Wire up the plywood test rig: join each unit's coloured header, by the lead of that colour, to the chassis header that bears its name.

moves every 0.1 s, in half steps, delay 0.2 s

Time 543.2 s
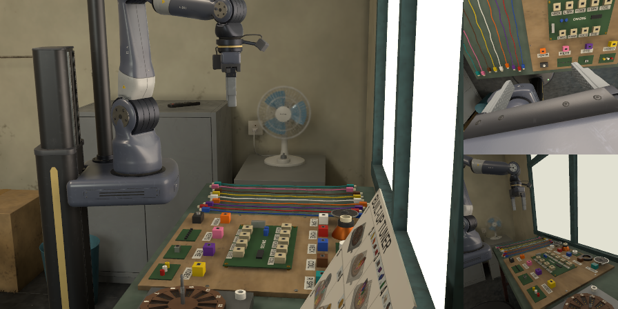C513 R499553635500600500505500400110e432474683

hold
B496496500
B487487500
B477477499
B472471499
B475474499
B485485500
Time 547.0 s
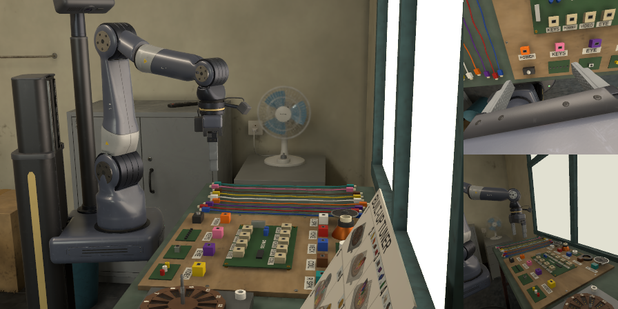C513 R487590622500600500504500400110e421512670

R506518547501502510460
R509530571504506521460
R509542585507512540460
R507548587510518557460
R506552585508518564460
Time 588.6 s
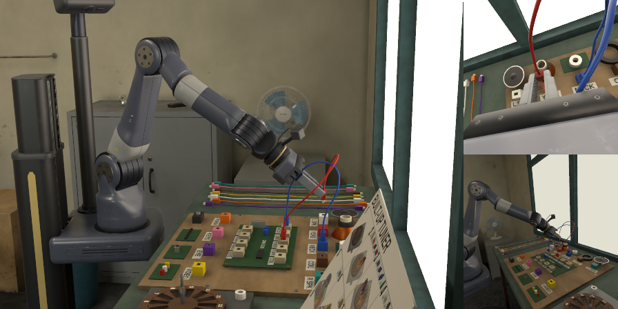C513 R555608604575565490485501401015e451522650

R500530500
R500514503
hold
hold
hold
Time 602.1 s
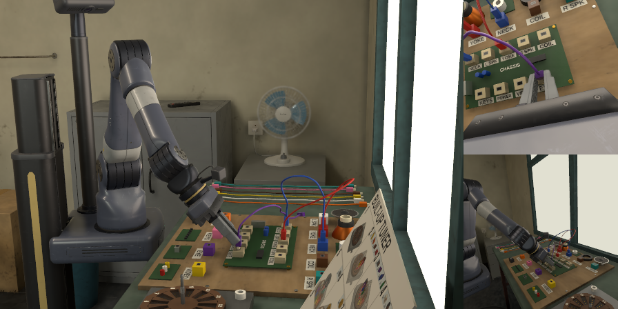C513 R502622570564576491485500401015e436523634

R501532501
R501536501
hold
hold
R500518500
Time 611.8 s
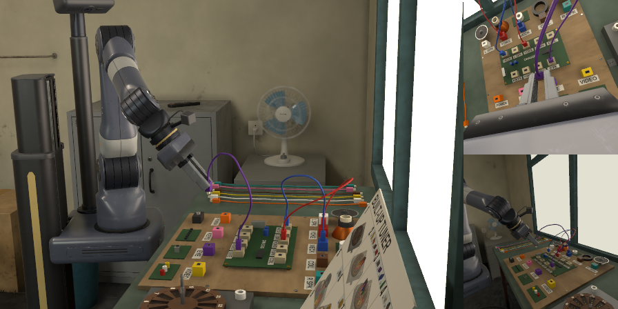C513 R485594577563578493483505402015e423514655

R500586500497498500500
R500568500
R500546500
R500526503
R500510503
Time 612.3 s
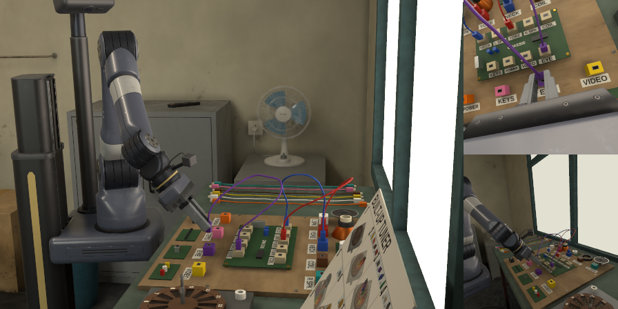C513 R485618577563577491487500401015e427517644

R500504500
R500502500
hold
hold
hold
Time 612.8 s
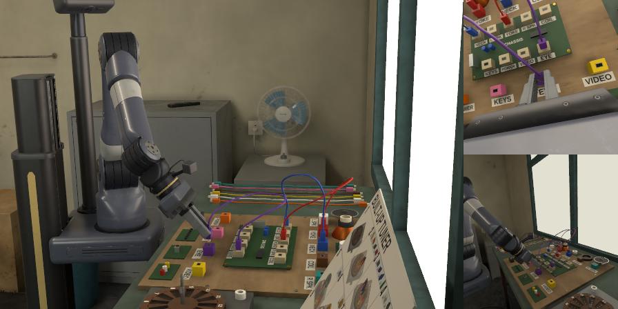C513 R485620577563577491487500401015e428518641

hold
R501498501
hold
R501500501
hold
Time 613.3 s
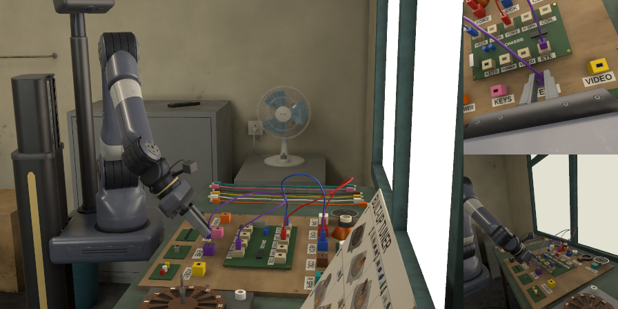C513 R485620577563577491487500401015e428518642

hold
hold
hold
R499504501499500501500
R497508500
R497510500
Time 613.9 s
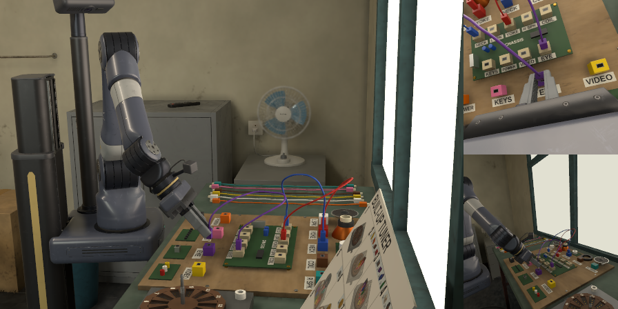C513 R485620577563577491487500401015e428518642

R499508501
R499508501
R500510500
R500516500
R500522500
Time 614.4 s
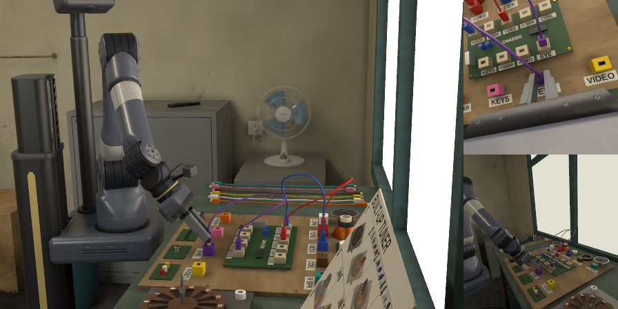C513 R485623577563577491487499401015e428519640

R500530500
R500532500
hold
hold
R500518500
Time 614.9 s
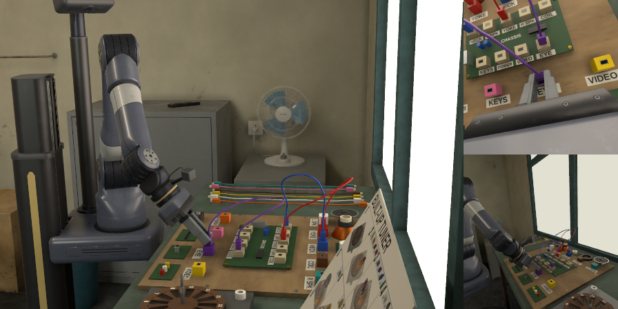C513 R485625577565576491487499401015e429519638

R500510500
R500502500
R500496500
hold
hold
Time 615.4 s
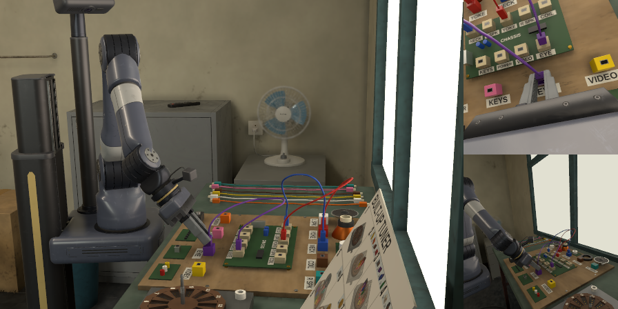C513 R485625577563577491487499401015e429519639

hold
hold
R499496501500500500510
R499496501500500500509
R499496501
hold
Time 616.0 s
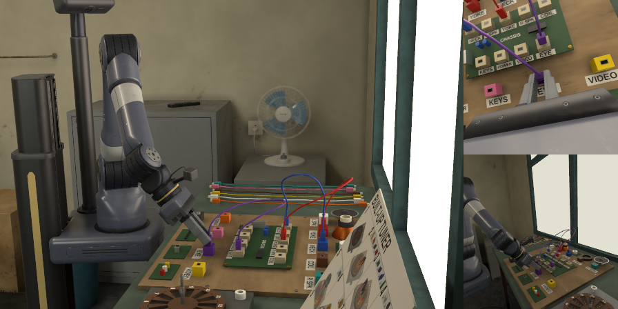C513 R485624577563578491487499401016e429519639

R500498500
R496492501
R486482502
R469458505
R455432507
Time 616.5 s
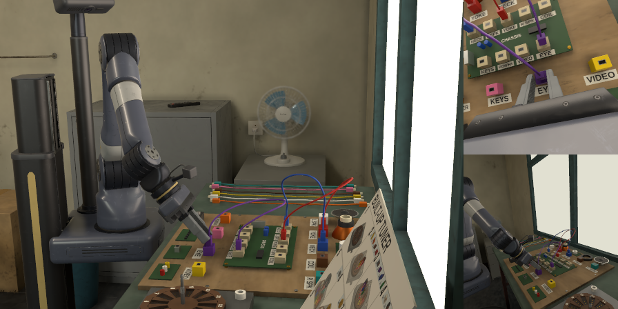C513 R484623577563577491487499401024e428519640

R453408508501500501500
R459398509501500504500
R474404511501500510500
R492416518502500514500
R510436546504500521500
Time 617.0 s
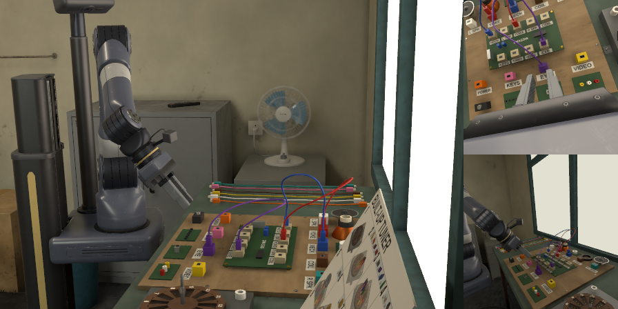C513 R473601579561579491486499401024e421514655

R520456574503500530500
R527472598504500540500
R528484611507500545500
R529492615510500548500
R530498617508500550500
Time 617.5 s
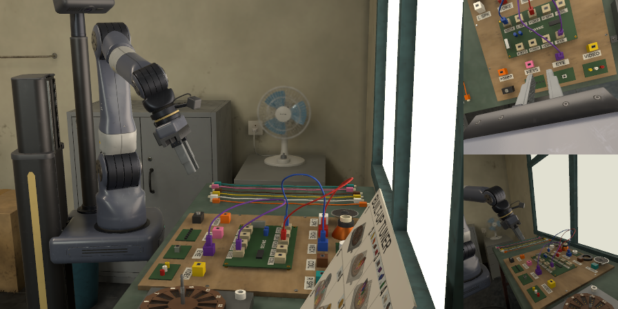C513 R477587598536593494486499401024e417512672

R530502617508500550500
R529506618510500548500
R530510617509498547500
R529514618509498547500
R528518620509500544500
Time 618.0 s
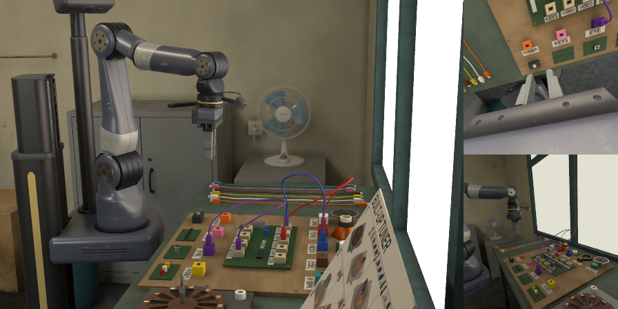C513 R485587630491600500486499401024e418512672

R526524615509500541500
R525534617509500541500
R522544614510502543500
R517558608511502541500
R513572601510502537500
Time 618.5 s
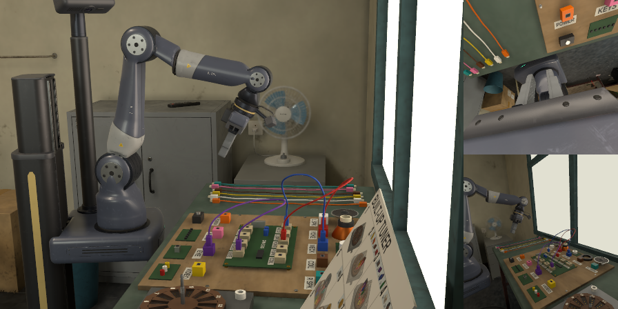C513 R493593661452588505487498401024e438515669

R504584586509502530500
R497594569506502521500
R492592546505502514500
R489584529504500510500
R488564514503500509500
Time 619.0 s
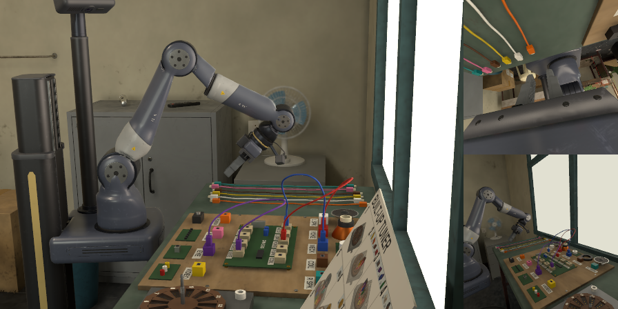C513 R495614684429570509486500401024e464525675

R491544505501500510500
R494526503501500507500
R496512501
R497504500
hold
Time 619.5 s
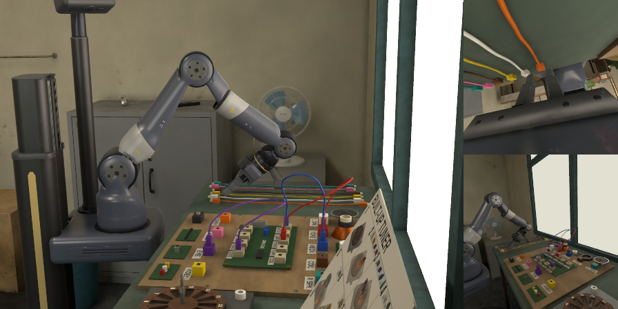C513 R493628687424564510487500401024e475533677

hold
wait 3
R497498497
hold
hold
hold
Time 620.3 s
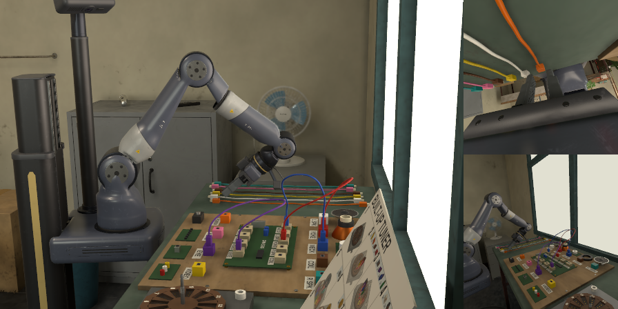C513 R492628687424564510487500401024e475533677

R494506500
R489512500
R482516501
R476518504
R476516504
R482514501500502500500
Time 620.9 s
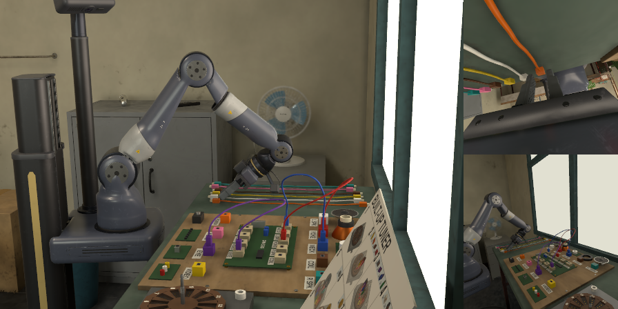C513 R489631687424564510487500401024e475533677

R489510500
R493504498
hold
R496500498500500500476
hold
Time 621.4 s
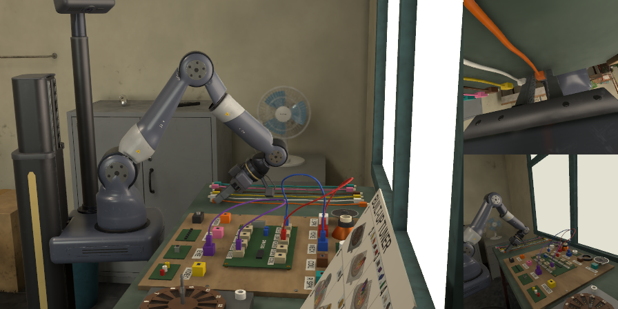C513 R486634688424564511486500401023e475533677

R497500500
hold
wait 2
R499492499
R499478499
R497446500500500497500
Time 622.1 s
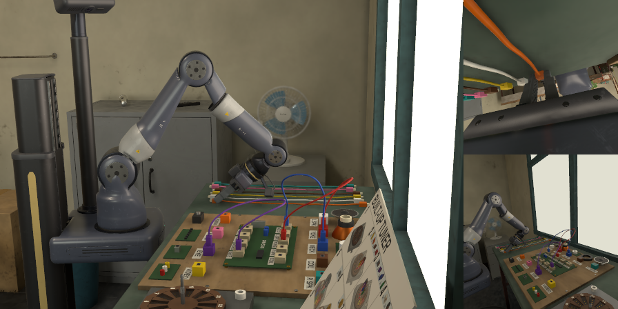C513 R486634688424564511486500401015e474533677

R497414500500500494500
R494392500500500489500
R494380500499500484500
R492376500498502474500
R492378500497502465500
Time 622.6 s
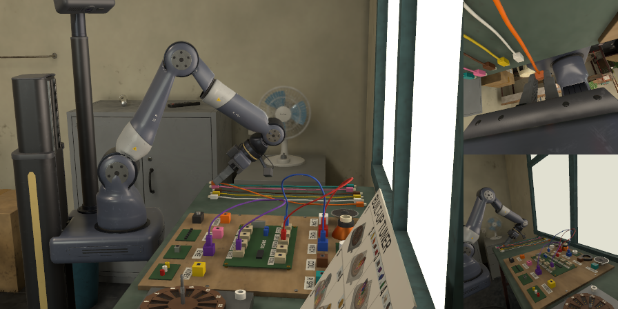C513 R486616688427568511486501401015e462524676

R492378497496502457500
R495380491494502456500
R501394472494500459500
R506410448494498462500
R515440420493500463500
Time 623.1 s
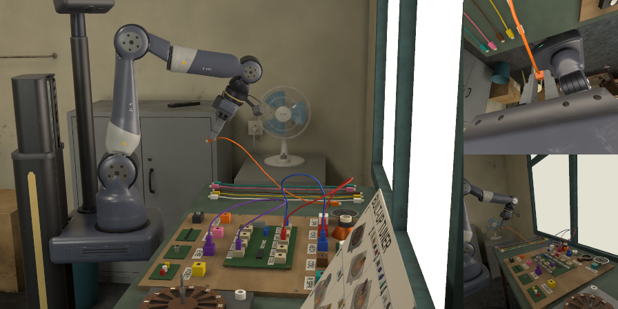C513 R484582687455589509484502401015e428513674

R521468400491500464500
R526494388491500464500
R529514385491500467500
R530526383491500467500
R532536382493500466500
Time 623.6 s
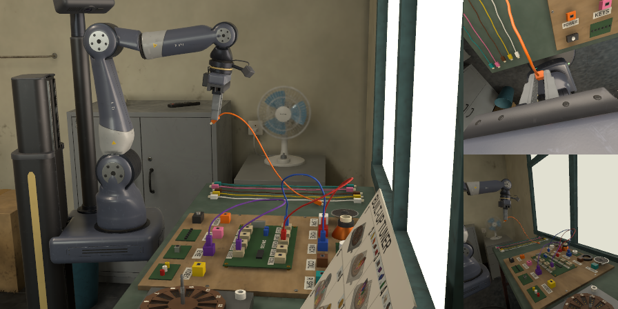C513 R488568665489599503485501401015e411512673

R529542385494500462500
R529546385494500459500
R529546388493500457500
R530550389493500457500
R529552391493500457500
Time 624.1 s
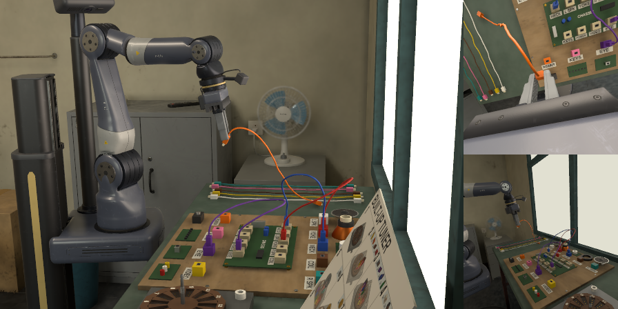C513 R496577633523597498485501401015e410512677

R529556391493502460500
R527562398494502467500
R523568407495502474500
R515574434498502483500
R508580465499502490500
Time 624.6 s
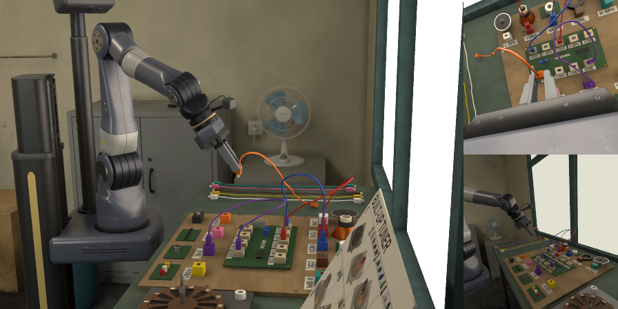C513 R504591604556582492486500401015e420512669

R503584486
R502582496
R500568500
R499548501
R499528501
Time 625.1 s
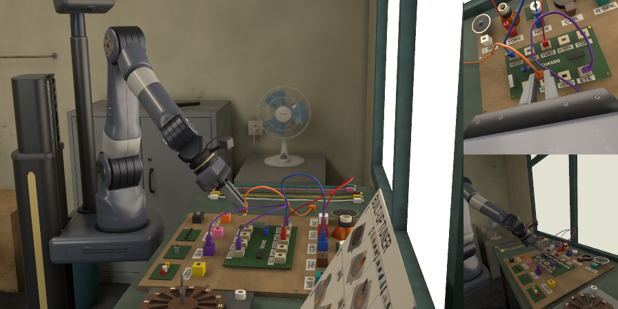C513 R506613595563577491485500401015e430515654

R500512500
hold
hold
hold
hold
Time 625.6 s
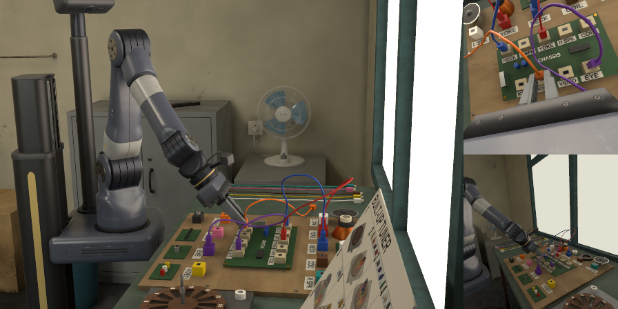C513 R506620595563577491485500401015e433516650

hold
R501500501
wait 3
R499504501
R497508503500498500500
R499508501
R499508501
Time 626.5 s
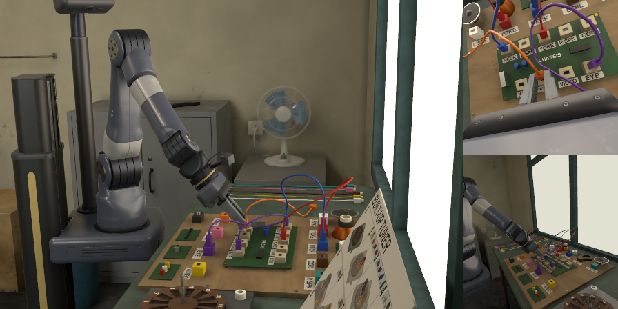C513 R506620595563577491485500401015e433516650

R499508501
R500510500
R500516500
R500522500
R500530500
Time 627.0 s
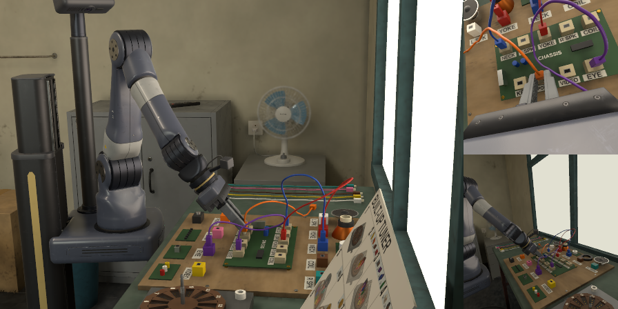C513 R506623595563577491486500401015e434517648

R500532500
R500528500
hold
R499518501
R499510501
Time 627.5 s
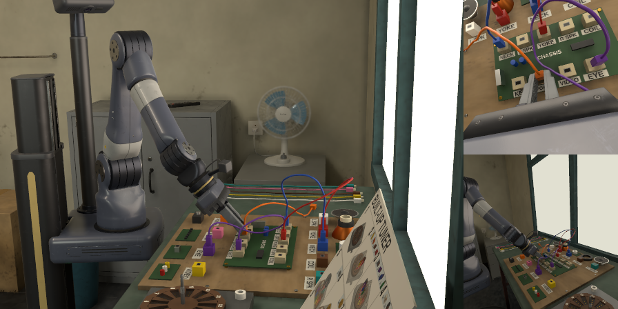C513 R506624595565575491486500401015e435518647

R499502501
R499496501
hold
R499496501
hold
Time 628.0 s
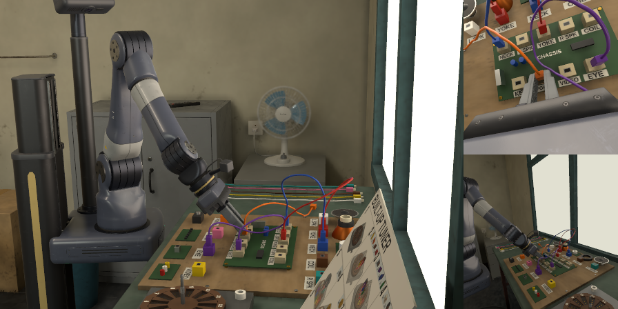C513 R506624595564577491486500401015e435517648

hold
R499496501501500499510
R499496501501500499509
R499498501500500500500
R500500500
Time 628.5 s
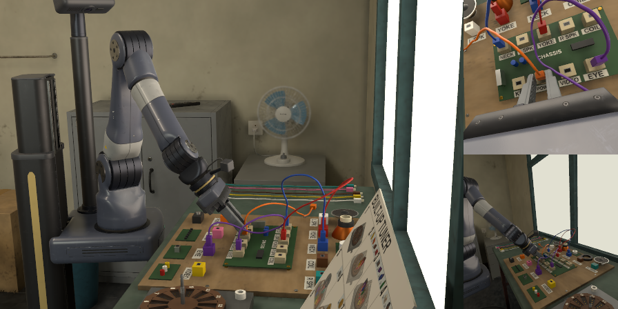C513 R506624595564577491486501401024e435517648

R497496500
R490490501
R476468504
R459438506
R450412508503502500500
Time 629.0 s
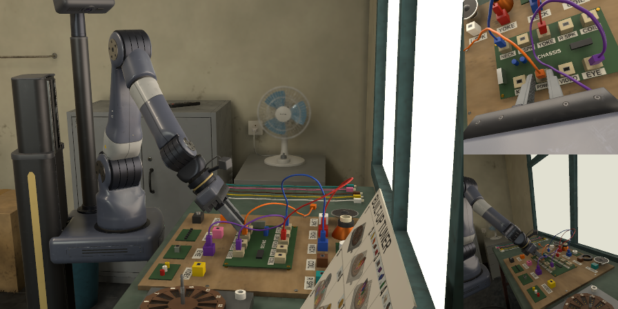C513 R504622595563577491486500401024e434517649

R453396508506504500500
R470396509516506502500
R493406513527512502500
R520430525537520504500
R547450547548526507500
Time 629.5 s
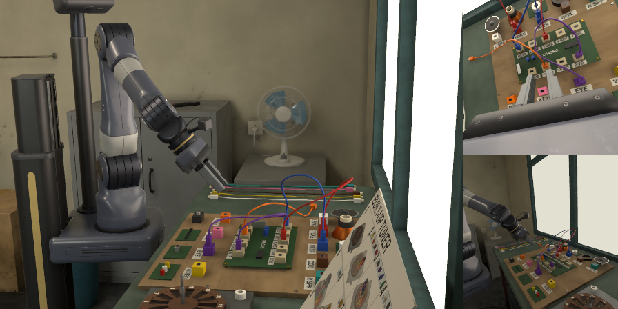C513 R494596597563578495481509402024e421512665

R563468561556530510500
R569484567559534513500
R571494570560536517500
R573500574562536522500
R573504574559536524500
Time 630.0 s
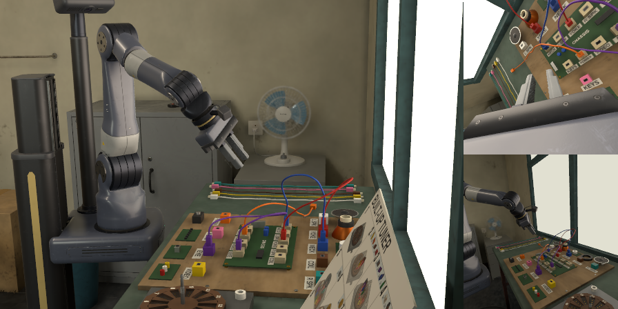C513 R508586612557581517454548426024e423512665

R573506572556534527500
R571512573556534530500
R570518571554534534500
R569524570553534538500
R566534570550534541500
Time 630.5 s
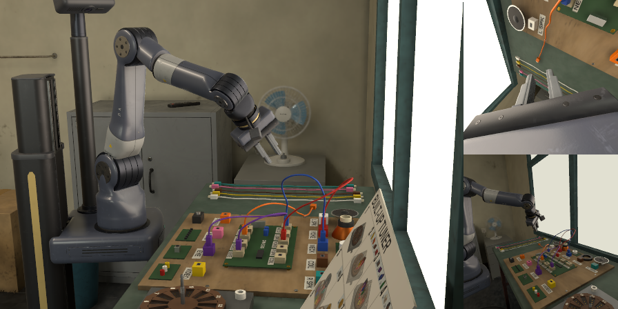C513 R528588632545578543422558477024e436515657

R562544568547532544500
R558554564545530545500
R553570560541526544500
R546586558531522536500
R538590549519514526500
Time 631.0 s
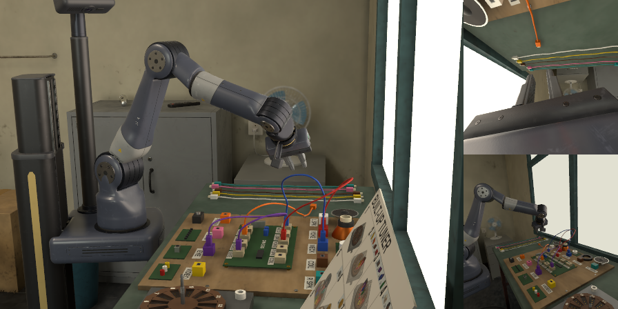C513 R546601651530570565405520523024e457525650

R526586536510506513500
R515576524
R505558517
R503538509
R501520504
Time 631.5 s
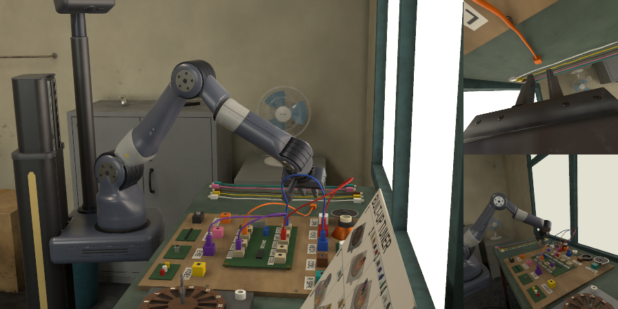C513 R554624662525565572406500533024e475537648

R499506501
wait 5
R497498500
hold
hold
hold
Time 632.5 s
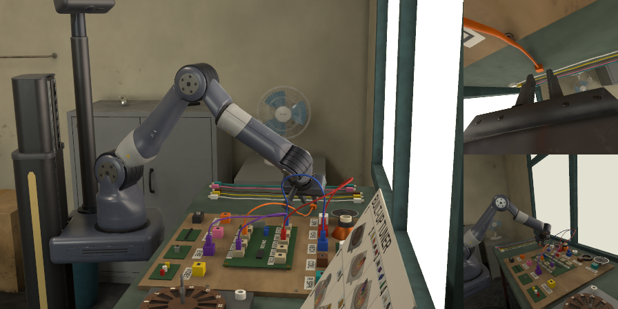C513 R554628662525565571406500533024e477539647

R503504503501500499500
R507510510503498500500
R508516517
R508520523
R506518521
R504514519
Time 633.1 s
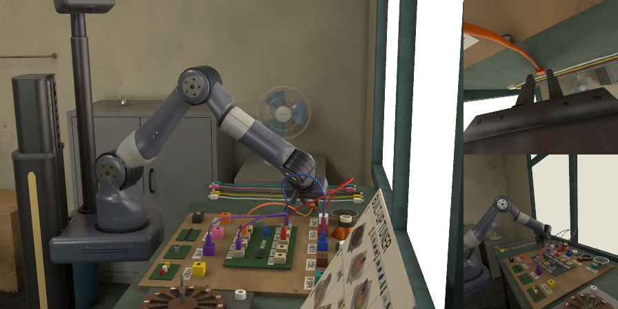C513 R556631665524564573405500532024e479541648

R502508511
R501502504
R499500501
R499500501500500500476
hold
hold
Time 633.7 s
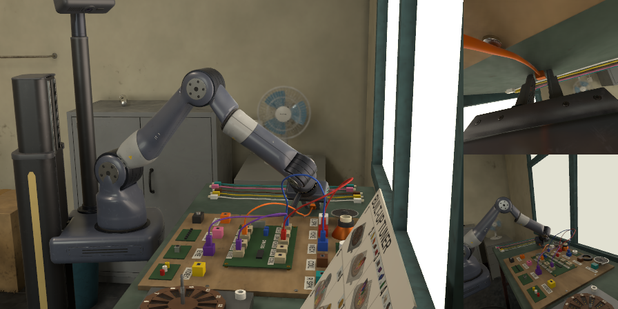C513 R557634669524564572405500532024e481543649

hold
hold
hold
R497490500
R497474500
R499442499500500497500
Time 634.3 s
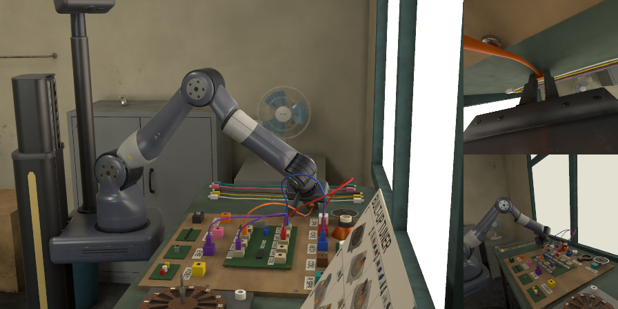C513 R557634669524564572405500532015e481543649

R499412499497498494500
R497388500490494487500
R497380500484488477500
R490384498473482465500
R478398491464478459500
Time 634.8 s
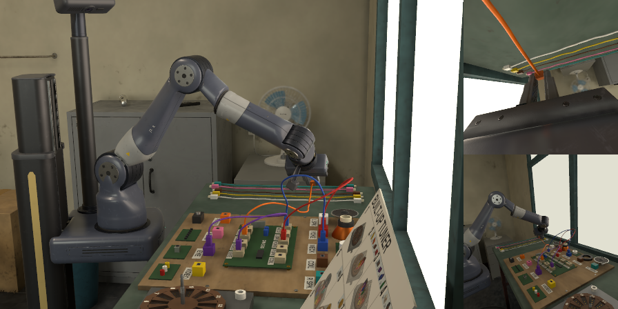C513 R557612668527566570405509529015e473534652

R455414476459474456500
R435434463456470456500
R418452457455470458500
R411464452452468460500
R408474449447466464500
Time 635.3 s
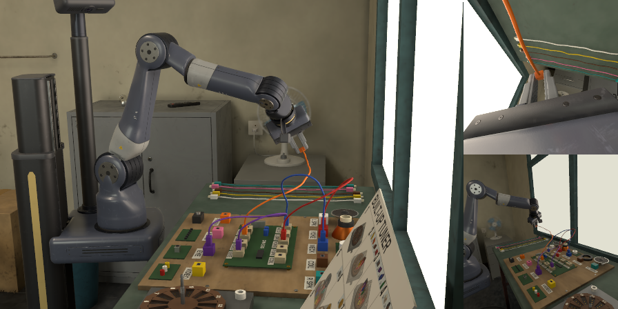C513 R546589662541575552414550495015e450519660

R407480448444466467500
R407486448444466473500
R405492446443466480500
R407498448441464490500
R407504448439462497500
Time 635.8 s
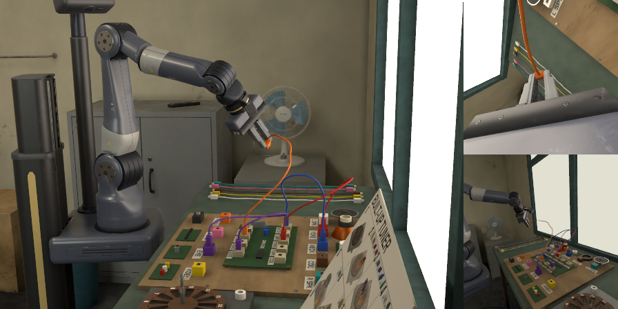C513 R520583648553581527442557442015e421512671

R410516448443462501500
R418530451448464503500
R442550464456468500500
R467570479466474499500
R486592491473482495500
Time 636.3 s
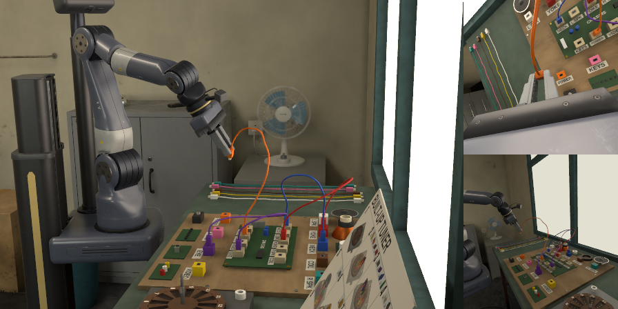C513 R496587635551586501472518406015e402514683

R497604497482488490500
R501594499490492487500
R501580499495498486500
R500558500496500487500
R499540499498500489500
